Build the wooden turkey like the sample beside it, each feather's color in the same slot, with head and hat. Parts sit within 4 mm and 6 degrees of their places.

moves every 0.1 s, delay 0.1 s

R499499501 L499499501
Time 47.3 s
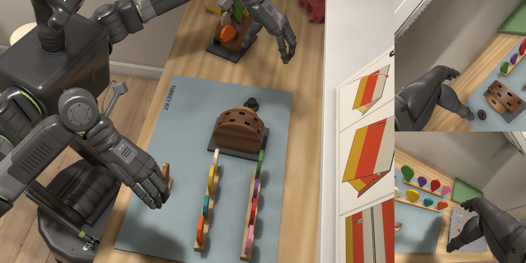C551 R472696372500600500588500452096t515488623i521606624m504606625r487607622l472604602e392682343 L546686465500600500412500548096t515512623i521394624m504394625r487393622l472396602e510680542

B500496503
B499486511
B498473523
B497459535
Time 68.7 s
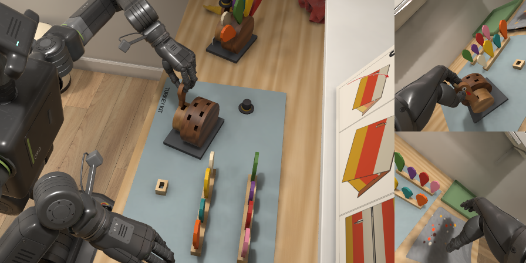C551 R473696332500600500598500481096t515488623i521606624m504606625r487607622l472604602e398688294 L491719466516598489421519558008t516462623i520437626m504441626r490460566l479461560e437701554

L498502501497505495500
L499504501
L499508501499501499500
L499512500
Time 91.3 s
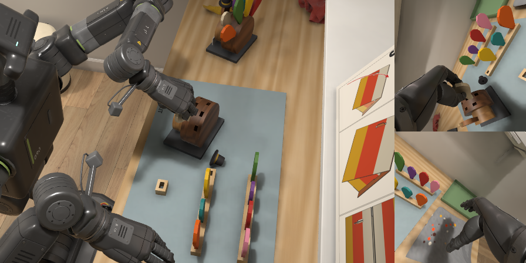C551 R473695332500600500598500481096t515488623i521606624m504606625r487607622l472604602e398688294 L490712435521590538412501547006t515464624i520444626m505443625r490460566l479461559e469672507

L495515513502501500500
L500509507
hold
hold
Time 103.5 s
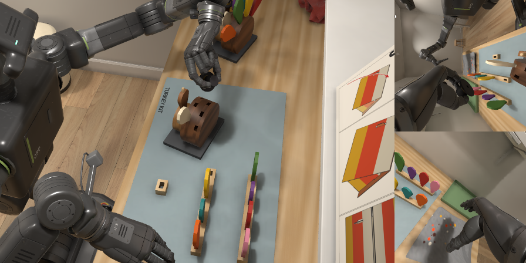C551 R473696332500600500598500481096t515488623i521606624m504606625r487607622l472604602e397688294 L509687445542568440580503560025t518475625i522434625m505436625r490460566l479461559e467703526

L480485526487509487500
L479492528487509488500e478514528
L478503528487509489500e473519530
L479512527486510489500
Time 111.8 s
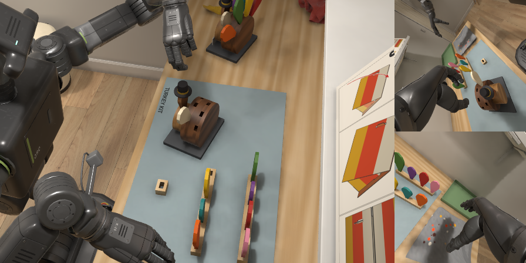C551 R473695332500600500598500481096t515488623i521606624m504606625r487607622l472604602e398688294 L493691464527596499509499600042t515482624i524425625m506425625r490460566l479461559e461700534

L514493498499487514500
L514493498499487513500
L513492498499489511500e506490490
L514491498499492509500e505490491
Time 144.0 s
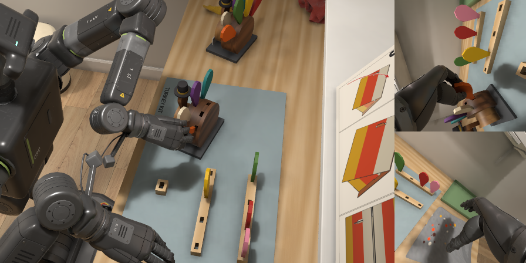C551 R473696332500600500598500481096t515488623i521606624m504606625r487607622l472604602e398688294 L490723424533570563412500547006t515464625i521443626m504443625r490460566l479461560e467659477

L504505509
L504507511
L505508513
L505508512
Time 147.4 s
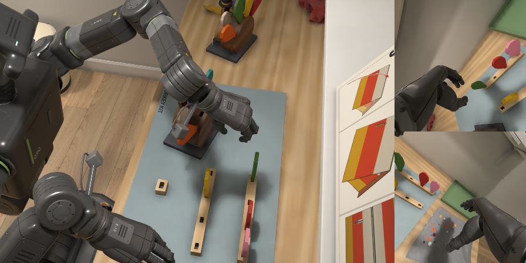C551 R473695332500600500598500481096t515488623i521606624m504606625r487607622l472604602e398688294 L527702409507596526404500528030t515476624i524431625m506431625r490460566l479461560e472668478

L529544514488496502500e512527519
L523548512488496502500
L516550510489496503500
L510550508490496502500
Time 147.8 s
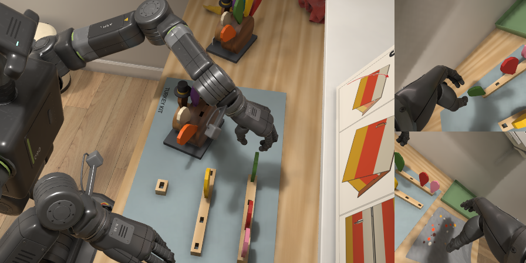C551 R473696332500600500598500481096t515488623i521606624m504606625r487607622l472604602e398688294 L538718413503599513403500523030t515476624i524431625m506431625r490460566l479461560e476676483

L505543505492497501500
L502534503494498501500
L500523502
L499516501e501506501
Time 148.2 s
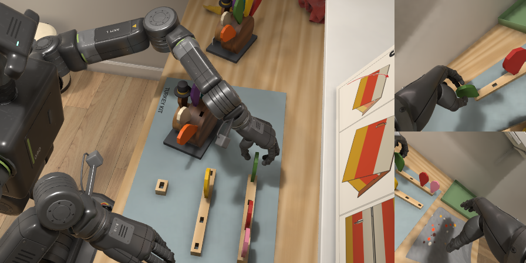C551 R473695332500600500598500481096t515488623i521606624m504606625r487607622l472604602e398688294 L541737414500600501402500519030t515476624i524431625m506431625r490460566l479461560e479689489

L499508501
L499502501
hold
hold
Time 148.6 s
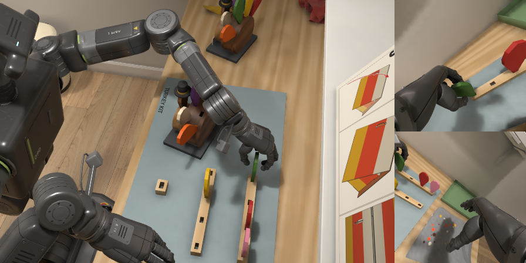C551 R473695332500600500598500481096t515488623i521606624m504606625r487607622l472604602e398688294 L541741414500600501402500519030t515476624i524431625m506431625r490460566l479461560e479689489

hold
Lt501488500i498507500m498508501
hold
Lt501490500i498507500m498509500
Li499507500m500506499
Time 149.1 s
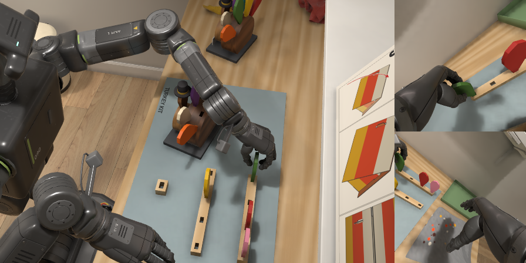C551 R473696332500600500598500481096t515488623i521606624m504606625r487607622l472604602e398688294 L541741414500600501402500519013t516466624i522437625m504438626r490460566l479461560e479689489

Lm500504499
hold
Li500502500
Lt499498500i500503500
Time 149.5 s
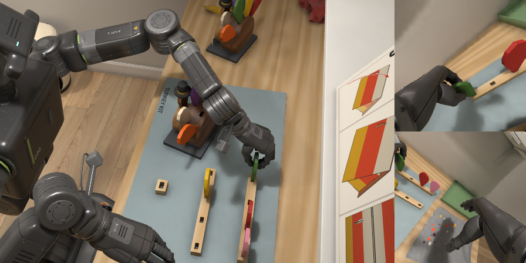C551 R473696332500600500598500481096t515488623i521606624m504606625r487607622l472604602e398688294 L541740414500600501402500519007t516464625i521442626m504442625r490460566l479461560e479689489

Lt499497500i500504499
Li500505499
Lt499495499i500504498
Lt500494498m500502500
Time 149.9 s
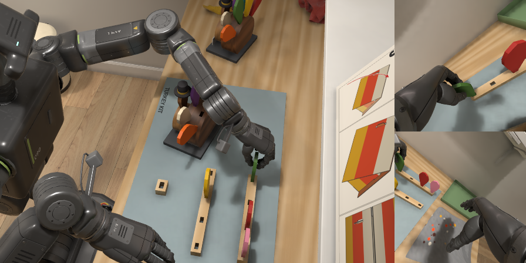C551 R473696332500600500598500481096t515488623i521606624m504606625r487607622l472604602e398688294 L541740414500600501402500519007t515464625i521444626m504442625r490460566l479461560e479689489

Lt500493497i499501499
L499496501
L499491501
L499483501
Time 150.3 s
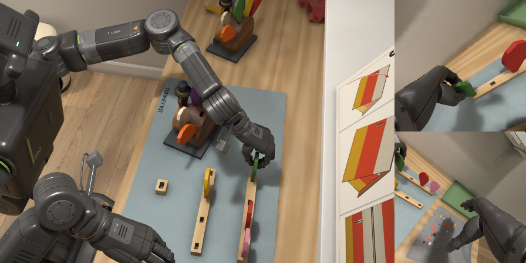C551 R473696332500600500598500481096t515488623i521606624m504606625r487607622l472604602e398688294 L541740414500600501402500519006t515463624i521442625m504442626r490460566l479461560e479689489

L499477501
L495470504501501500500
L488462508502503499500
L479459514505505498500e491475514
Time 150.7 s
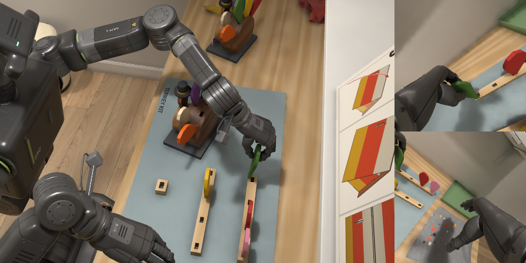C551 R473696332500600500598500481096t515488623i521606624m504606625r487607622l472604602e398688294 L540730415500600502402500519006t515463624i520442625m504442626r490460566l479461560e478685489

L469459521507507498500
L461462525509509498500
L457468528509510498500
L456471528509510497500
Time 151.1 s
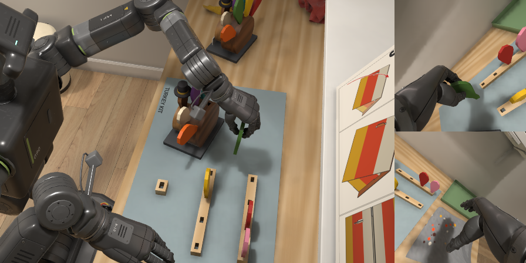C551 R473696332500600500598500481096t515488623i521606624m504606625r487607622l472604602e397688294 L525713425505599513405501531006t515463624i520442626m504442626r490460566l479461560e472674501

L454474530509510497500e481482531
L453477531509509497500e479482530
L454480531509509497500
L462487528507507497500
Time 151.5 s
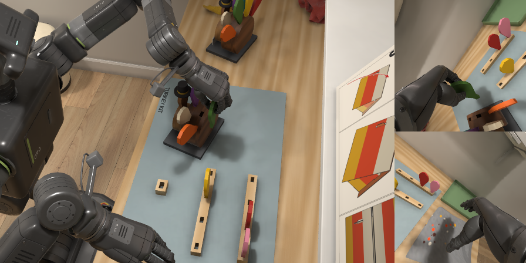C551 R473695332500600500598500481096t515488623i521606624m504606625r487607622l472604602e398688294 L507704437513596524410501544006t515463624i520442626m504442626r490460566l479461560e464667514

L473496522504504499500
L485504515
L494509508
L499508504
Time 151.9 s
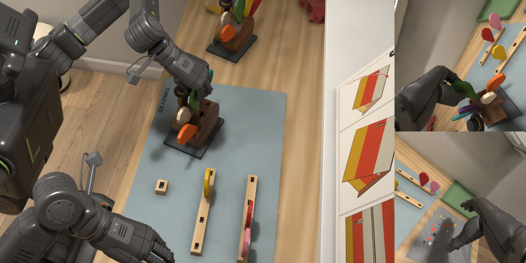C551 R473695332500600500598500481096t515488623i521606624m504606625r487607622l472604602e398688294 L500704444515595526412501547006t515463624i520442626m504442626r490460566l479461560e461668520

L500504502
hold
hold
L499499501
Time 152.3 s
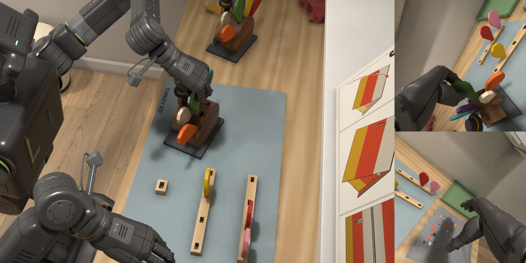C551 R473695332500600500598500481096t515488623i521606624m504606625r487607622l472604602e398688294 L500706444514595527412500547006t515463624i520442626m504442626r490460566l479461560e461669521

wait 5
L498499500
hold
hold
hold
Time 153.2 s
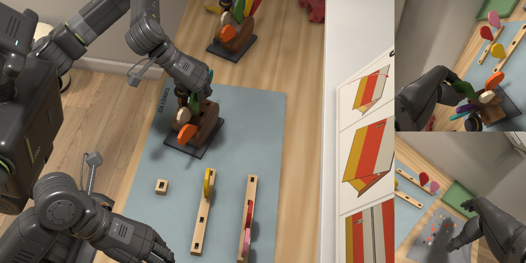C551 R473695332500600500598500481096t515488623i521606624m504606625r487607622l472604602e398688294 L500706444514595527412500547006t515463624i520442626m504442626r490460566l479461560e461669521

L500501502500502496500
L500503504500504493500
L500504504500504493500
L499503504500503494500
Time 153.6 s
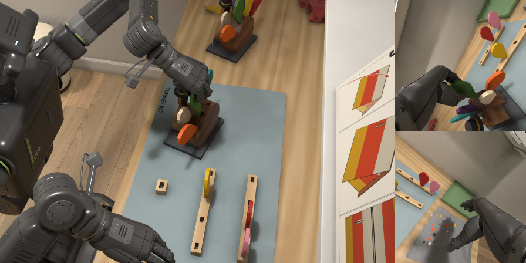C551 R473696332500600500598500481096t515488623i521606624m504606625r487607622l472604602e398688294 L501707444521594526413505550006t515463624i520442626m504442626r490460566l479461560e461670522

L500505503
L500508504499501499500
L501512504
L501514505
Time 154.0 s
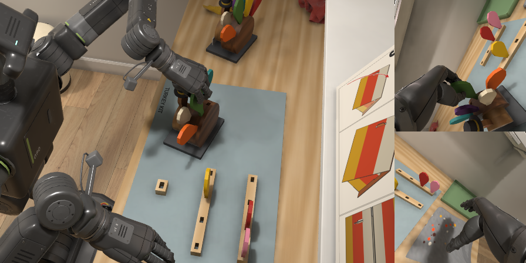C551 R473695332500600500598500481096t515488623i521606624m504606625r487607622l472604602e398688294 L501709445525594525415509552006t515463624i520442626m504442626r490460566l479461560e460672525

L502513505e499504504
L501511504
L500506503
hold
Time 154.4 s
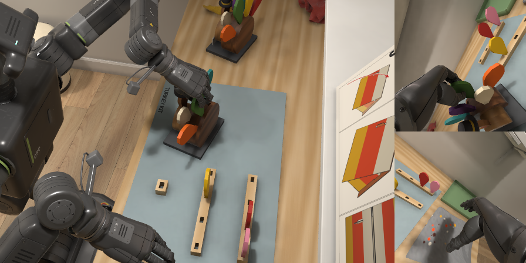C551 R473695332500600500598500481096t515488623i521606624m504606625r487607622l472604602e398688294 L502715447525594525415509552006t515463624i520442626m504442626r490460566l479461560e460674527

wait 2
Lt499500500i500501500m500500499
Lt500501500i500501500m500501500
Li500499500m500499500
L499499501t500501500i500498500m500498500
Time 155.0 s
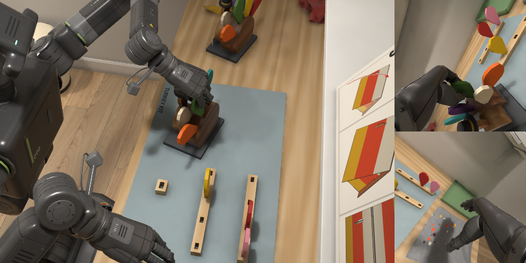C551 R473696332500600500598500481096t515488623i521606624m504606625r487607622l472604602e398688294 L502715447525594525415509552007t515464624i520442626m504442626r490460566l479461560e460675527

L499497500t500502500i500497500m500497500
L499495499t500503500i499497500m500497500
L498490498t500509500i500492500m500491500
L496485496t500509500i502492499m501491499
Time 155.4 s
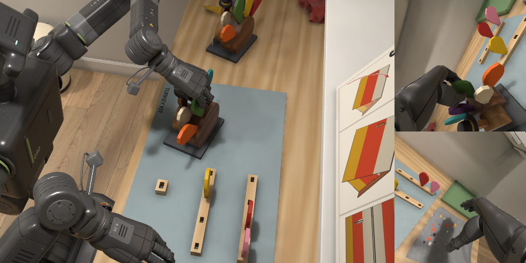C551 R473695332500600500598500481096t515488623i521606624m504606625r487607622l472604602e398688294 L502714447525594525415509552012t515466624i520439626m504439626r490460566l479461560e460674527

L492478489500499500500m502494499
L487474480500498501500t500504500i503497500
L480472470499495502500
L476474462498494503500e506472460
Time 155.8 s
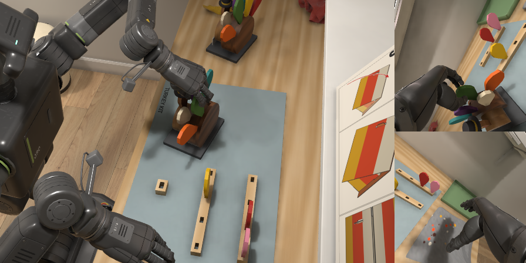C551 R473695332500600500598500481096t515488623i521606624m504606625r487607622l472604602e398688294 L498706441523594525414508550029t514475624i523431625m506431625r490460566l479461560e462667518

L482480457497493503500e506474454
L494488455497493503500e507480452
L509500454497493503500
L520511455497493503500
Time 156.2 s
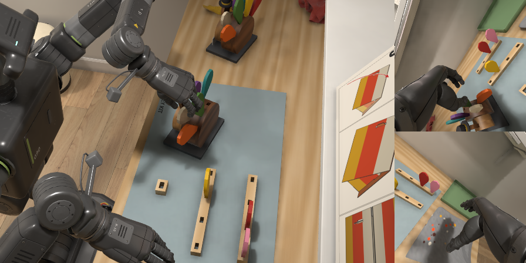C551 R473695332500600500598500481096t515488623i521606624m504606625r487607622l472604602e398688294 L493699423517596524409506541030t514476624i524430625m506431625r490460566l479461560e465659499

L526524461496493503500
L527531467496493503500
L524541475496492503500
L519547480496492502500e513523476
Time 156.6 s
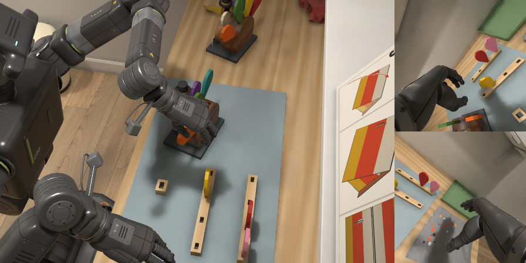C551 R474696332500600500598500481096t515488623i521606624m504606625r487607622l472604602e398688294 L502707408510597521405503532030t514476624i524430625m506431625r490460566l479461560e470663486

L513552487496493502500e512525484
L508552492496494502500e511525488
L503545497497495501500
L501535500498496500500
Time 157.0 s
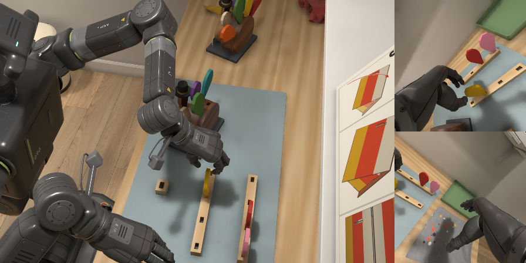C551 R473696332500600500598500481096t515488623i521606624m504606625r487607622l472604602e398688294 L508730401504598517402500521030t514476624i524430625m506431625r490460566l479461560e475675478

L499525501
L499516501499499500500
L499508501
hold
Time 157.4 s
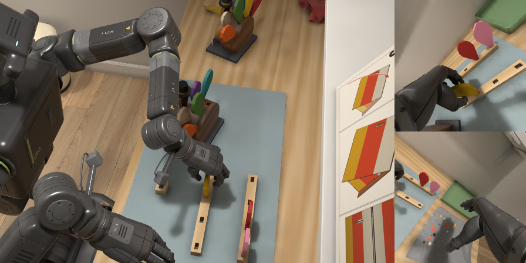C551 R473695332500600500598500481096t515488623i521606624m504606625r487607622l472604602e398688294 L508740401504599516402500519030t514476624i524430625m506431625r490460566l479461560e477679477

hold
L499499502
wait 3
Lt502488500i498507500m498508501
hold
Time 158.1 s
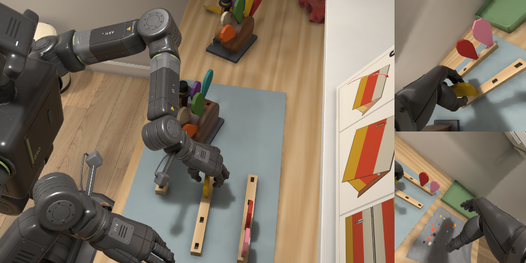C551 R473696332500600500598500481096t515488623i521606624m504606625r487607622l472604602e398688294 L508741401504599516402501519030t514476624i524430625m506431625r490460566l479461560e477680477

Li498507500m499509500
Li499507500m500506499
Li499506500m500504499
hold
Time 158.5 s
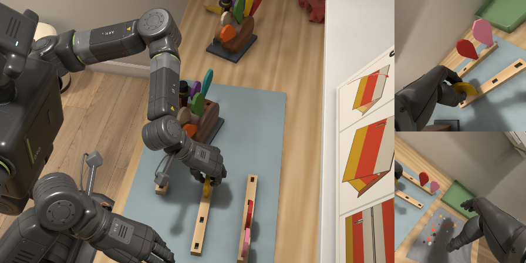C551 R473696332500600500598500481096t515488623i521606624m504606625r487607622l472604602e398688294 L508741401503599516402501519008t516464624i521440626m504441626r490460566l479461560e477680477

hold
Lt499498500i500503499
Lt499497500
Lt499496500i501504499
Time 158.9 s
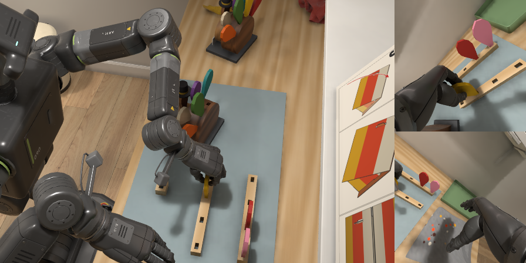C551 R473696332500600500598500481096t515488623i521606624m504606625r487607622l472604602e398688294 L508741401504599516402501519007t516465625i521443626m504442625r490460566l479461560e477680477

Lt499495500m500501500
Lt499494499m500502500
Lt499494498i499503498m500503500
L499496501
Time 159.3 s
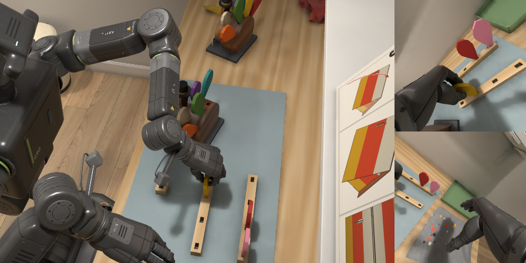C551 R473695332500600500598500481096t515488623i521606624m504606625r487607622l472604602e398688294 L508740401504599516402501519006t515464625i522443626m504442626r490460566l479461560e477680477

L499491501
L500483501
L500477501
L501471505499501500500e495486506
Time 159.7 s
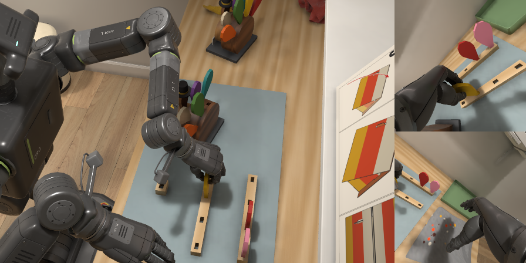C551 R473696332500600500598500481096t515488623i521606624m504606625r487607622l472604602e398688294 L508736401504599516402501519006t515464625i521443625m504443626r490460566l479461560e476677478

L505467513498502501500e495486515
L513465525497503501500e495489530
L521467536495505501500e496497542
L526470543493506501500e494501550
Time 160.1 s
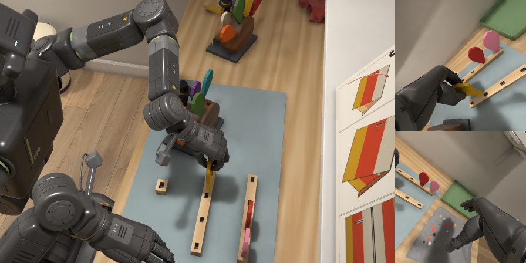C551 R473696332500600500598500481096t515488623i521606624m504606625r487607622l472604602e398688294 L511725405503599513402500521006t514464625i521443625m504443626r490460566l479461560e475673484

L526472548493507501500e492504550
L522474551493507502500e489507551
L517476553493507502500e486508550
L511478555493507502500
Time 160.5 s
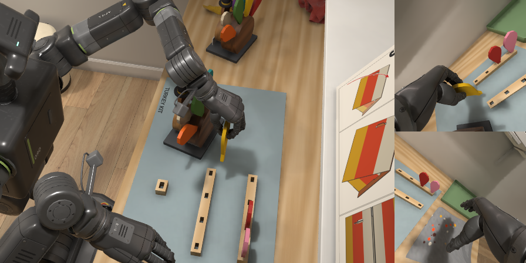C551 R473696332500600500598500481096t515488623i521606624m504606625r487607622l472604602e398688294 L521714423502600504405500530006t514464625i521443625m504443626r490460566l479461560e471675504

L503480557493507502500
L495483559493507502500
L488484558494507503500
L483487555494506503500e471514542
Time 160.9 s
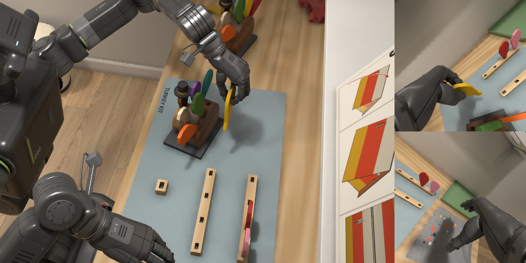C551 R473695332500600500598500481096t515488623i521606624m504606625r487607622l472604602e398688294 L523706449499600493408502540006t514464625i521443625m504443626r490460566l479461560e461681530

L481490551494506503500e469512538
L483494542496505502500
L487500530498503501500
L492504516
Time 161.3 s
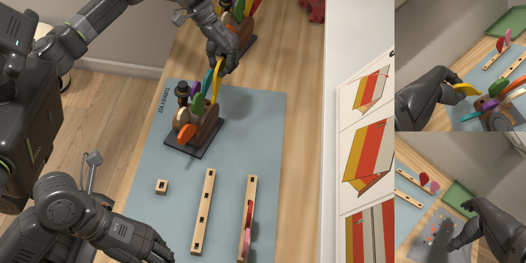C551 R473695333500600500598500481096t515488623i521606624m504606625r487607622l472604602e398688294 L516703466495599486411502546006t514464625i521443625m504443626r490460566l479461560e451685541

L495508505500500501500
L497507498
L498504498
hold
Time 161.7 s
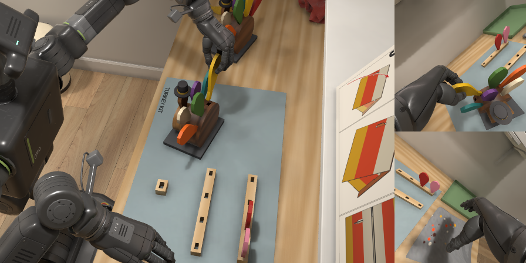C551 R474695332500600500598500481096t515488623i521606624m504606625r487607622l472604602e398688294 L514706470494599486412501547006t514464625i521443625m504443626r490460566l479461560e449688544

hold
hold
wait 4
L499499499
hold
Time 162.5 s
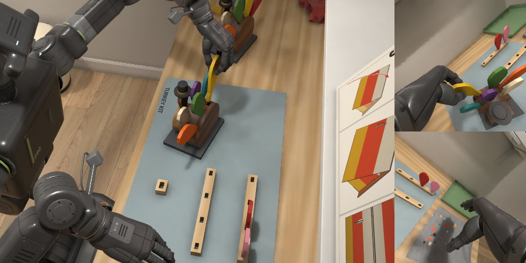C551 R473695332500600500598500481096t515488623i521606624m504606625r487607622l472604602e398688294 L514706470494599486412501547006t514464625i521443625m504443626r490460566l479461560e449688544

hold
hold
L499501499503498499500
L498504497505497498500
L497507496504498498500
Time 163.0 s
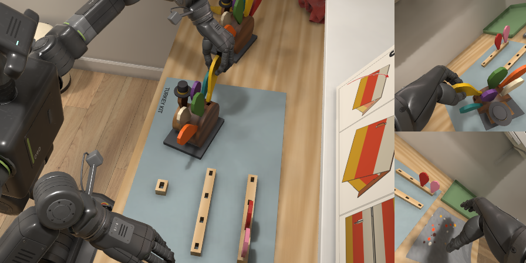C551 R473695332500600500598500481096t515488623i521606624m504606625r487607622l472604602e398688294 L514706469494599487411501546006t514464625i521443625m504443626r490460566l479461560e449688544

L497509496502499499500
L497512497
L497514496
L497514496
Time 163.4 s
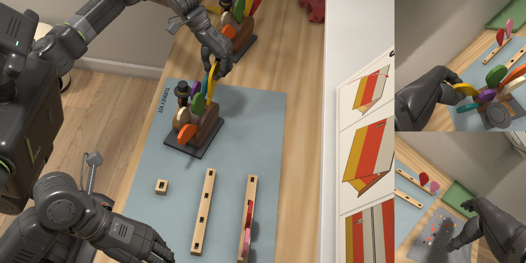C551 R473695332500600500598500481096t515488623i521606624m504606625r487607622l472604602e398688294 L514710468496600491410501545006t514464625i521443625m504443626r490460566l479461560e449688543

L497511497
L498506498
hold
hold
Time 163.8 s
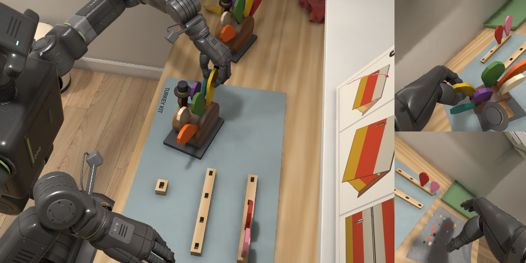C551 R473695332500600500598500481096t515488623i521606624m504606625r487607622l472604602e398688294 L513715466496599491410501545006t514464625i521443625m504443626r490460566l479461560e449690544

Lt500500499i500500501m500500499
Lt500500499i500500501
L499499501t500500501i500500499m500499500
L499498501t500501500i500499499
L499497501t500501500i500498499m500498500
L500495501t500502499i500497500m500497500
